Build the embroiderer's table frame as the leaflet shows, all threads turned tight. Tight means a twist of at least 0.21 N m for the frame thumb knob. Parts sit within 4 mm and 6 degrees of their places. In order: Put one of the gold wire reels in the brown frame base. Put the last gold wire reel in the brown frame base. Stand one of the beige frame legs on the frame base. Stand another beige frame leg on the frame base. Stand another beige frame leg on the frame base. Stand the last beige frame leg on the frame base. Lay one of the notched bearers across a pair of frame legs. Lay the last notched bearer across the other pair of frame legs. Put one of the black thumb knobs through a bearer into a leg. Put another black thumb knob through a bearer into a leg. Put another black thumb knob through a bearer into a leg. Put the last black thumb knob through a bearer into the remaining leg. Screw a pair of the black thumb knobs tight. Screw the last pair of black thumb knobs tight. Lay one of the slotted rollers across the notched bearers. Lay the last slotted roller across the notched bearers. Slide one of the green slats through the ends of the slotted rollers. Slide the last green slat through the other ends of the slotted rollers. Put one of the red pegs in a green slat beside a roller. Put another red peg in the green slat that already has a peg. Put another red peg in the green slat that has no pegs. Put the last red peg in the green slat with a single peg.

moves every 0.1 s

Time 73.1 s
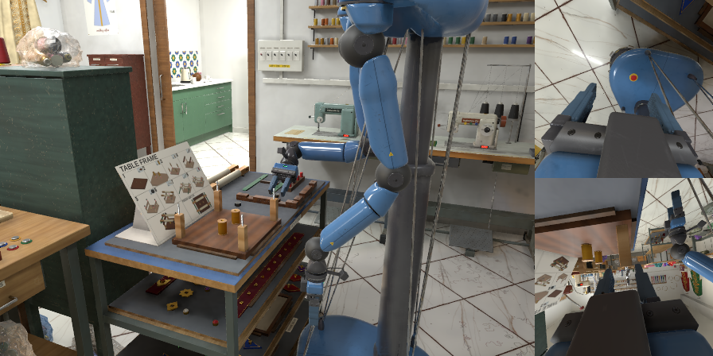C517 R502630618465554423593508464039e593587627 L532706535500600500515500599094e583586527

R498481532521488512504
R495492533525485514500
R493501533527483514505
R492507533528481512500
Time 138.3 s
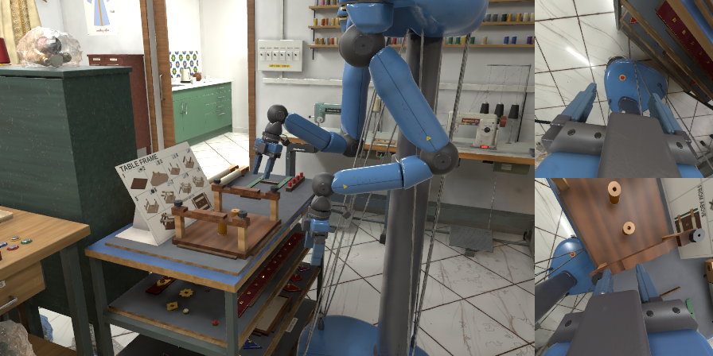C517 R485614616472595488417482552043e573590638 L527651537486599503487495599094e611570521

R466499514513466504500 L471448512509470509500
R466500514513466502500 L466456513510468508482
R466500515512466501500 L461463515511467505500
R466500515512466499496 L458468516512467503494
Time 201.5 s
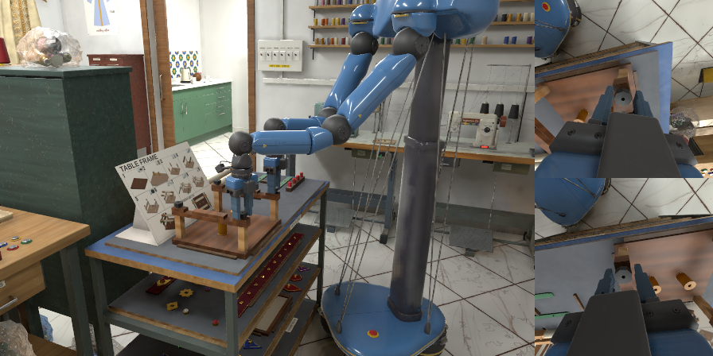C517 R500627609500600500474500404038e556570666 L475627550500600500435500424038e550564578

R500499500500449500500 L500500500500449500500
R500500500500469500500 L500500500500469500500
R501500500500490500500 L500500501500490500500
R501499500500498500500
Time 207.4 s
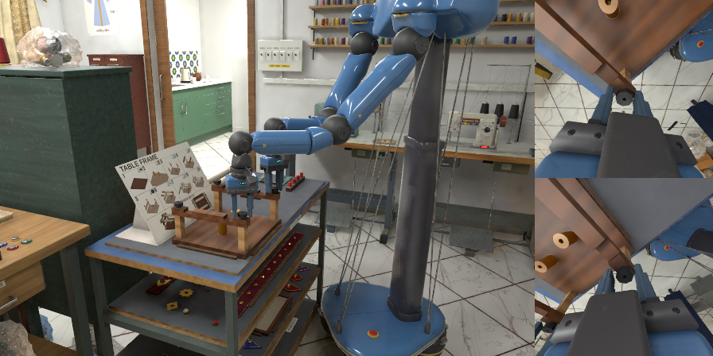C517 R500626609500600500573500568038e557570667 L475627550500600500595500530038e550563578

R500500500500445500500 L501500500501445500500
R500500500500446500500 L500500500501446500500
R500500500500445500500 L500500500500445500500
R500500500500445500500 L500500500500445500500
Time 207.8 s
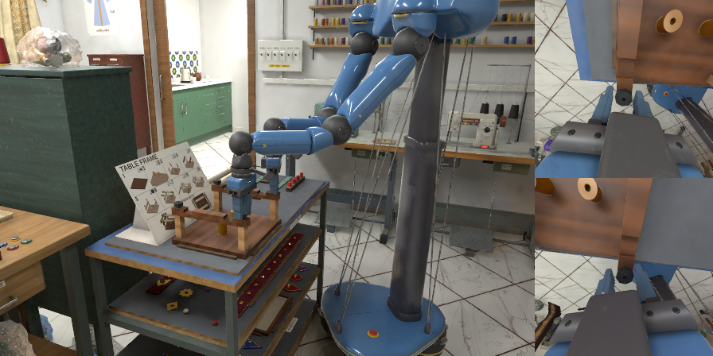C517 R500627609500600500498500600038e556570667 L475627550499600500541500591038e550564578

R500499500500445500500 L500500500501445500500
R500499500500445500500 L500499500501445500500
R501500500500445501500 L500499500500445499500
R501500500500445501500 L501499500500445499500
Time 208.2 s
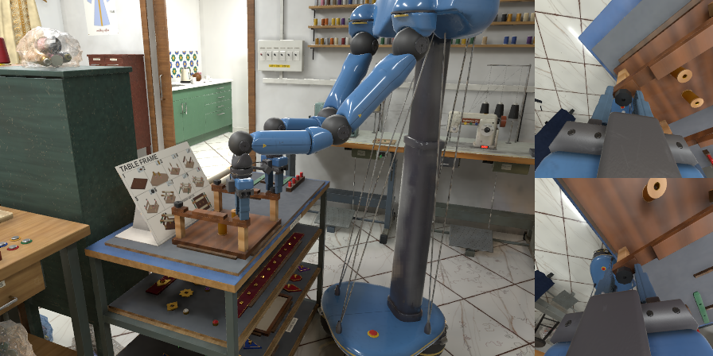C517 R500627609500600499431500572038e556570667 L475627550500600500468500595038e550563578

R500500501500446500500 L501499500500446500500
R500499501500446500500 L500500500500446500500
R500499500500445500500 L500500500500445500500
R500500500501445500500 L500500501500445500500
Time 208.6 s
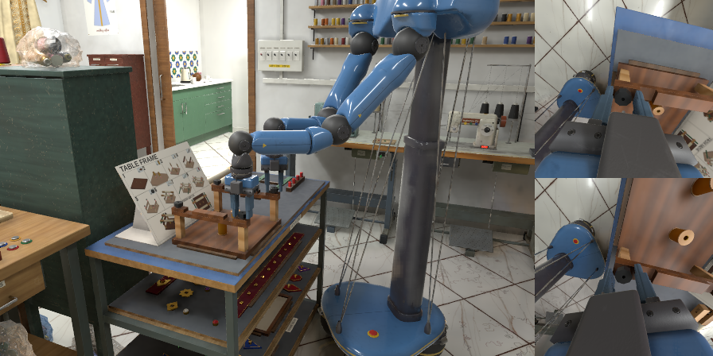C517 R500627609500600500401500486038e556570667 L475627550500600500404500529038e549563578

R500500500500445501500 L500500501501445500500
R501500500500445501500 L500499500501445500500
R501500500500445500500 L500499500500445500500
R500499500500445500500 L500500500500445500500
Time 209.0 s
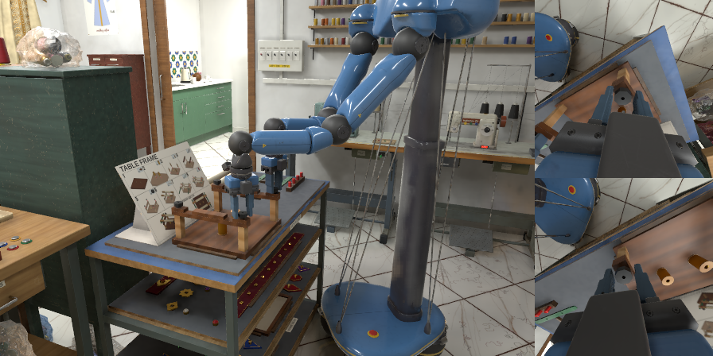C517 R500627609500600500436500423038e556570666 L475627550500600501410500457038e549563578

R500499500500445500500 L501500500500445500500
R500500500500445500500 L501500500500445500500
R500500500500449500500 L500500500500449500500
R500500500500469500500 L500499500500469500500
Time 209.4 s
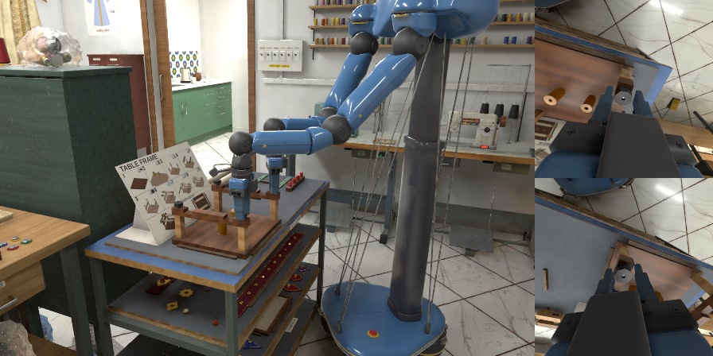C517 R500627609500600500519500402038e556570666 L475627550500600500475500403038e550563578

L500499500500490500500
R500499500500499500500
L500500500500500500500
hold
R501500501500500500462 L500499500500500500462
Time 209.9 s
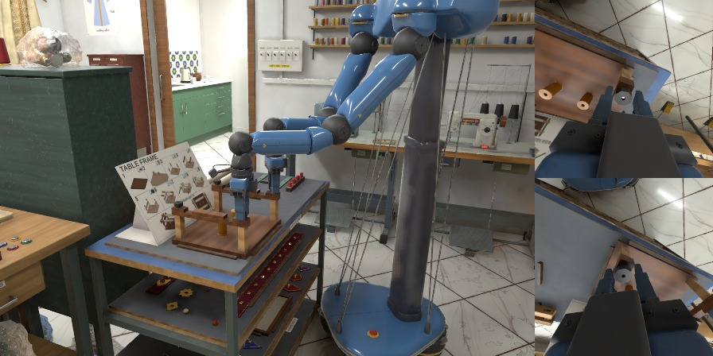C517 R500627609500600500522500402038e556569666 L475627550500600500479500402038e550563578

hold
R500500500
hold
hold
hold
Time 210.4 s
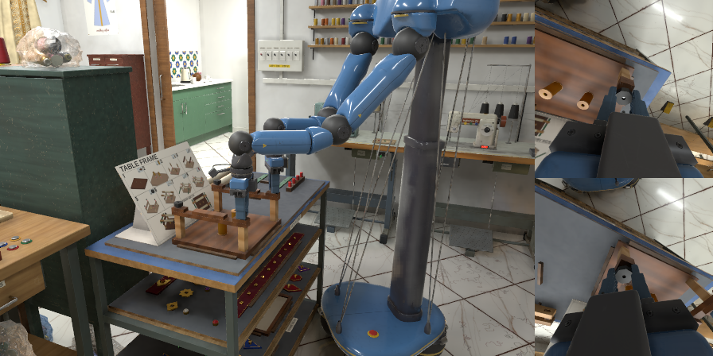C517 R500627609501600500522500403028e556569666 L475627550500600500479500402028e550563578

R500500500500504501500 L501500500500504500500
R500500500500523501500 L501501500500524500500
R500501500500544500500 L500501500500544500500
R500501500500553500500 L500502500500553500500
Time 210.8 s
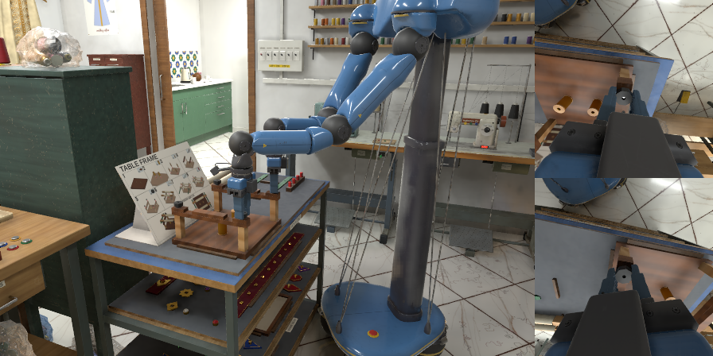C517 R500627609500600500487500401028e556569666 L475627550500600500446500416028e550563578

R500501500500555500500 L500502500500555500500
R500501500500555500500 L500502500500555500500
R500501499500555500500 L500502500499555500500
R500501499500555500500 L500502500499555500500
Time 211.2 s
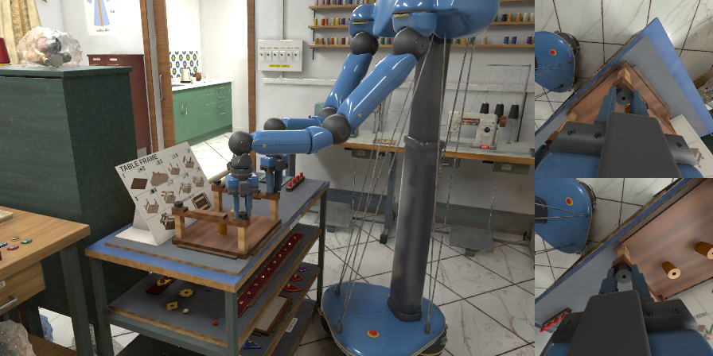C517 R500627610500600500417500444028e556570666 L475627550500600500401500484028e549563578

R500501499500555500500 L500501499500555500500
R500501499500555500500 L500501499500555500500
R500501499500555500500 L499501499500555501500
R500501500499555500500 L499501499499555501500
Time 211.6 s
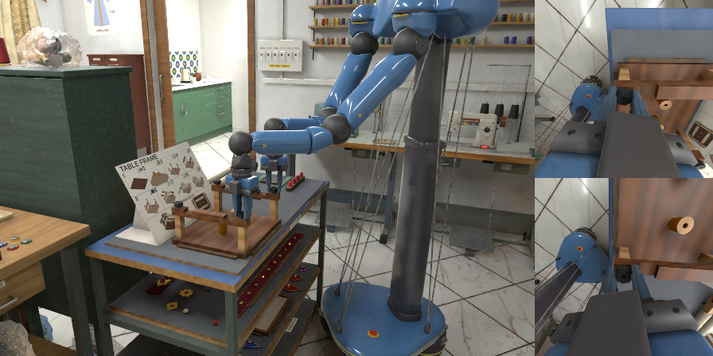C517 R500627609500600500403500525028e556570666 L475627550500600501423500564028e549563577

R499501500499555500500 L499501499499555501500
R499501499500555500500 L499501500499555501500
R499501499500555500500 L499501500500555501500
R499501499499555500500 L499501499500555501500
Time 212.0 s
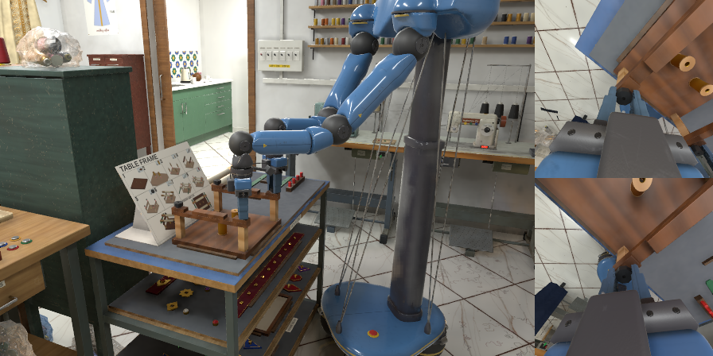C517 R500627609500600500454500589028e556569666 L475627550500600500496500600028e549563578

R499501500499555500500 L499501500500555501500
R499501500499555500500 L499501500500554501500
R500501499499555500500 L498501500500555501500
R500501499500555500500 L499501500500555501500
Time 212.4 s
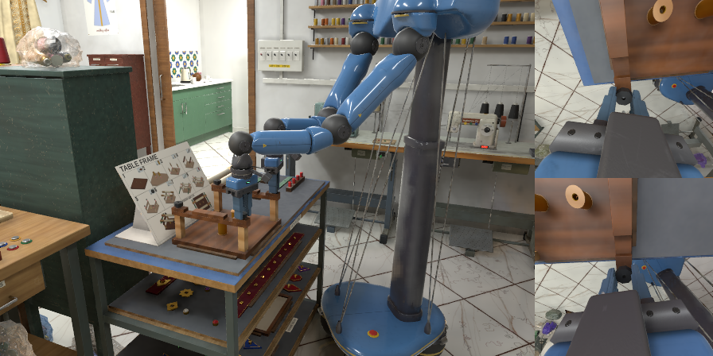C517 R500627609500600500536500593028e556570666 L475627550501600500572499569028e549563577

R499501499500555500500 L499501501500555501500
R499501500499555500500 L499501501500555501500
R500501500499555501500 L499501500501555501500
R500501500499555501500 L499501500501555501500
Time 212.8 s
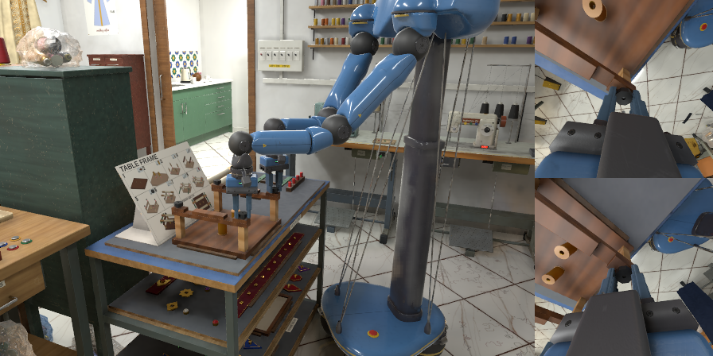C517 R500627609500600500594500535028e556570666 L475627549500600500600500492028e549563578

R499501500499555500500 L499501501501555501500
R499501500500555500500 L500501501500555501500
R499501500500551500500 L500501501500551501500
R500501500500531500500 L500501500501531500500
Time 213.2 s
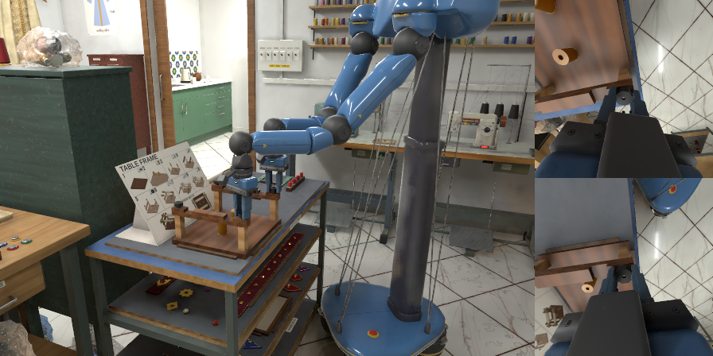C517 R500627609500600500589500455028e556569666 L475627550500600499562500421028e550564578

R500501500500510501500 L500501500501511500500
hold
R499501500500500500500
hold
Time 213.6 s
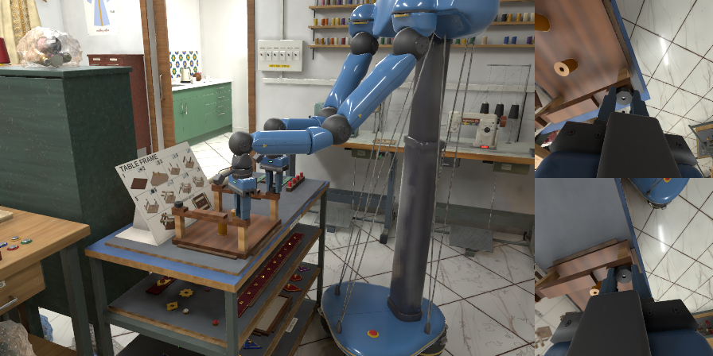C517 R500627609500600500585500447028e556569666 L475627550500600500554500416028e550563578

hold
R500501500500500501510 L500501501501499500510
hold
hold
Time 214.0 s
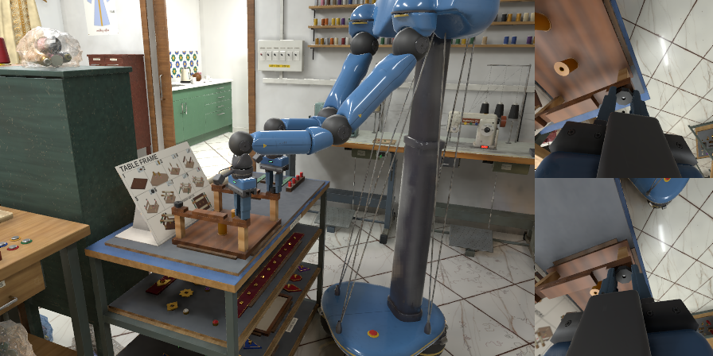C517 R500627609500600500584500446028e556570666 L475627550500600500554500416028e550563578

hold
hold
hold
R500499500499495500500 L500499499500496500500
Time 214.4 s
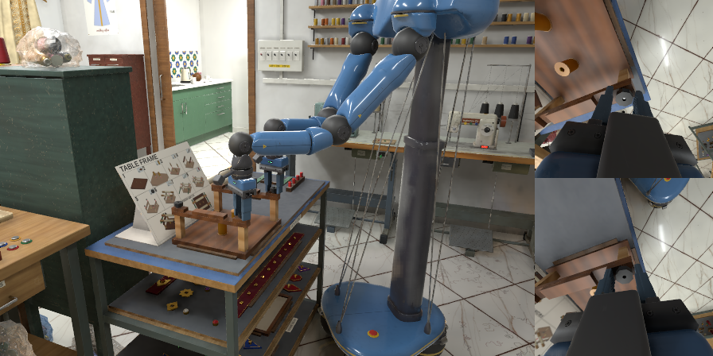C517 R500627609500600500584500446038e556570666 L475627550500600501554501416038e550563578

R500498500499476500500 L500498500500476500500
R500498500500455500500 L500497500500455500500
R500498500500446500500 L500498500500447500500
R500499500500445500500 L500500500500445500500
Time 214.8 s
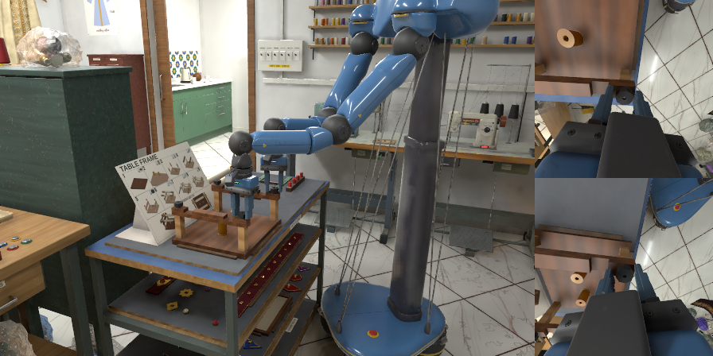C517 R500627609500600500600500501038e556570666 L475627550500600500591500458038e550563578

R500500500500445500500 L501500500500444500500
R500500500500444500500 L501500500500444500500
R500499500500444501500 L500499500501445500500
R501499501500445501500 L500499501501445500500
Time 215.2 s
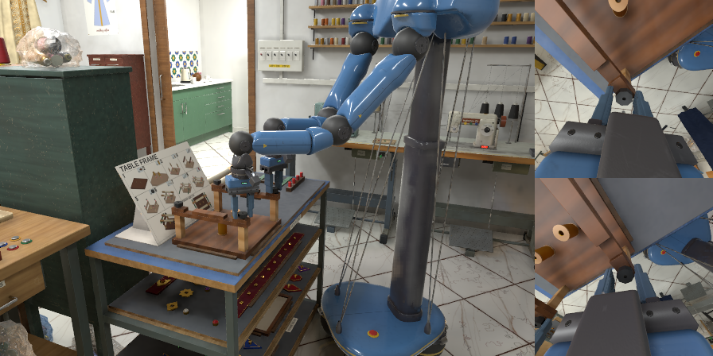C517 R500627609500600500565500576038e556570666 L475627550499600500591500541038e550564578

R501500501500445500500 L500500500500444500500
R500500500500444500500 L500500500500444499500
R500500500500444500500 L500500500501445499500
R500500500501444500500 L500499500500445500500
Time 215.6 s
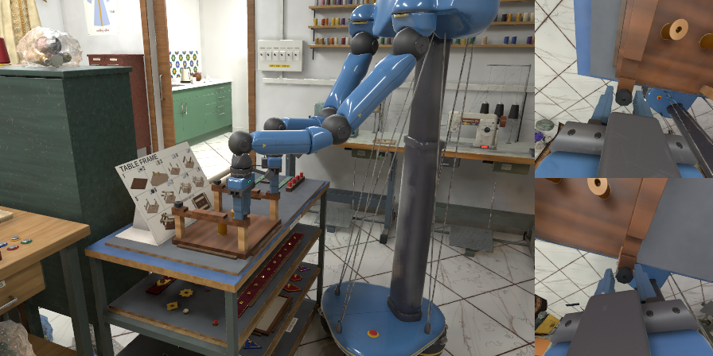C517 R500627609500600499485501599038e556570667 L475627550500600501528499596038e549563577

R500500500501445500500 L501500500500444500500
R501499500500445500500 L501500501500444500500
R501499500500444500500 L500499500500444500500
R500500500500444500500 L500499500500445500500
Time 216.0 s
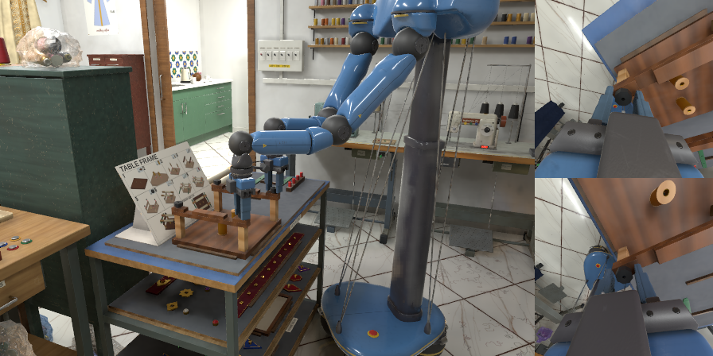C517 R500627609500600500415500553038e556570666 L475627550500600500446500584038e550563578

R500500500500445500500 L500500500501445500500
R500500500500445500500 L500500500501444500500
R500500500500444500500 L500499500500444500500
R500499500500444500500 L500499500500444500500
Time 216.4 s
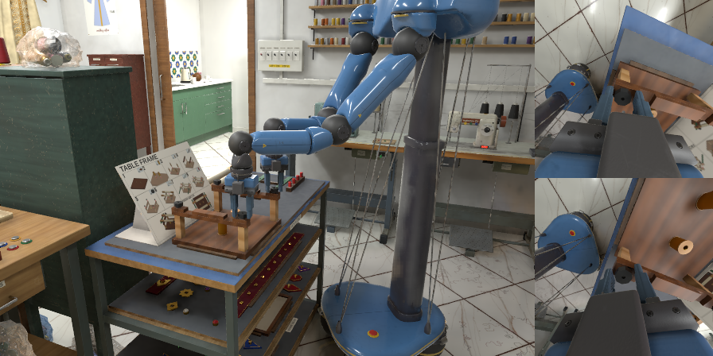C517 R500627609500600500402500481038e556570666 L475627550500600501403500524038e550563578

R500499501500445500500 L500500500500445500500
R500499501500448500500 L500500500500449500500
R500500500500468500500 L501500501500468500500
L501500501500489500500
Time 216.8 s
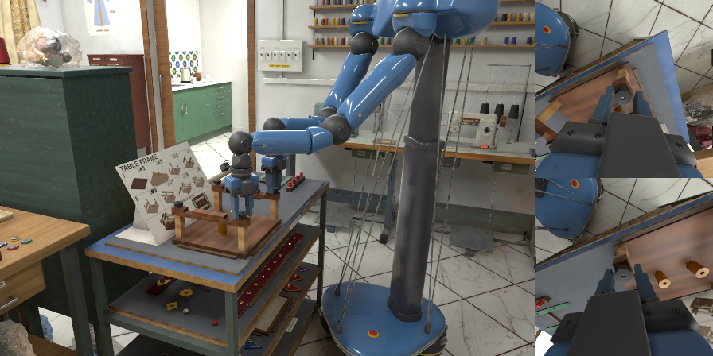C517 R500627609500600500446500416038e556569666 L475627550500600500415500447038e550563578

L500499500
R501500500500500500500
hold
R500499500500500500462 L500500500500500500462
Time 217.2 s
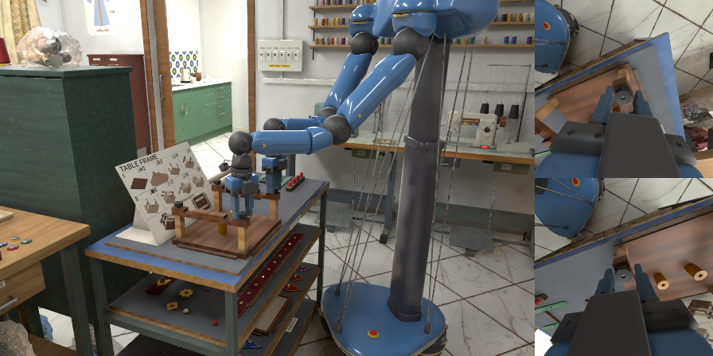C517 R500627609500600500447500415038e556569666 L475627550500600500416500446038e550563578

R500499500
hold
hold
hold
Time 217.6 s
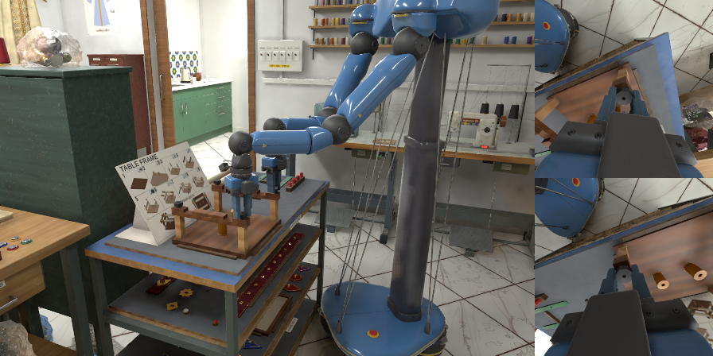C517 R500627609500600500447500415028e556569666 L475627550500600500416500446028e549563578

hold
R500500501500504500500 L501500500500504500500
R500501501500522500500 L501501500500525500500
R500502500500542500500 L501501500500547500500
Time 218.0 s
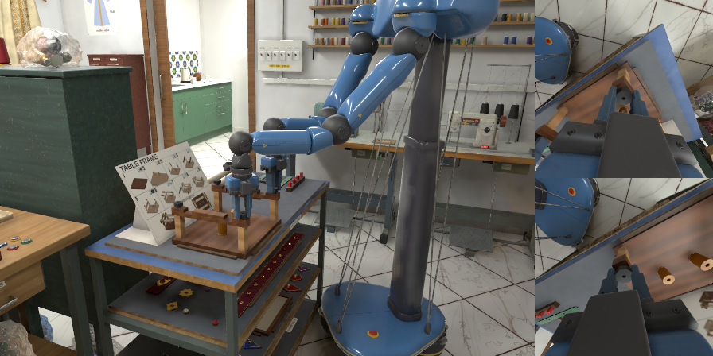C517 R500627609500600500428500430028e556569666 L475627550499600500405500470028e550563578

R500502500500551500500 L500501500500556500500
R500502500500552500500 L500501500500558500500
R500502500500552500500 L500501500499558500500
R500502500500553500500 L500501500499558500500
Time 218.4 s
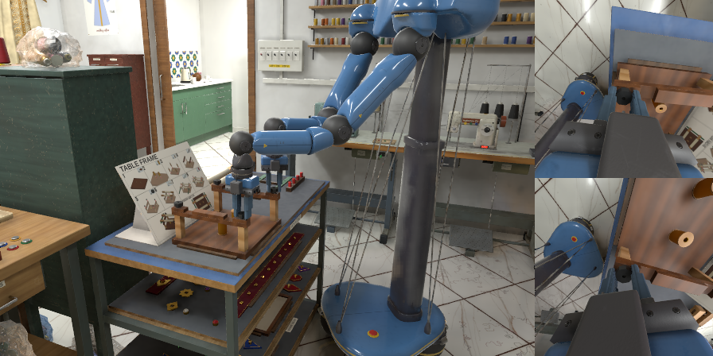C517 R500627609500600500400500493028e556570666 L475627550499600501411499545028e550564578

R500502500500553500500 L499501499499558500500
R500502499500553500500 L499501499499559500500
R500502499499552500500 L499501499499558500500
R500502499499552500500 L499501499499558500500
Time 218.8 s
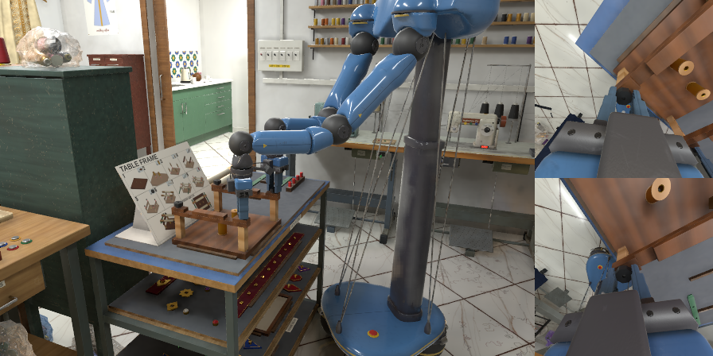C517 R500627610499600500433499574028e556570666 L475627550500600501491499600028e549563577

R500502499499553499500 L499501499499558501500
R499501499499553499500 L499501500499558501500
R500501499499552500500 L499501500499558501500
R500501499499552500500 L499501500500559501500
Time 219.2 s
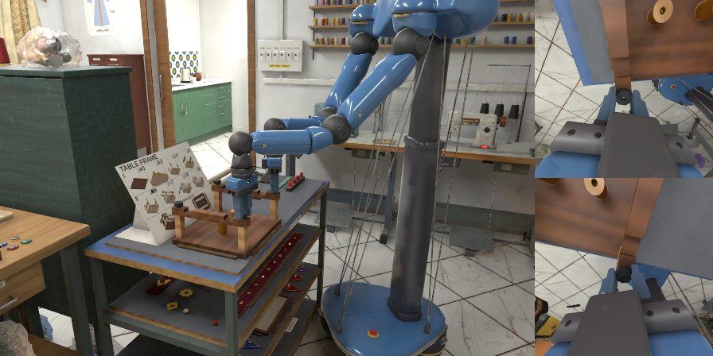C517 R500627610500600501507499600028e556570666 L475627550501600500572499570028e549563578

R500501499499552500500 L499501500500559501500
R499501499499553500500 L499501500500554501500
R499501499499553500500 L499501500500533501500
R499501499499553501500 L499501500500512501500
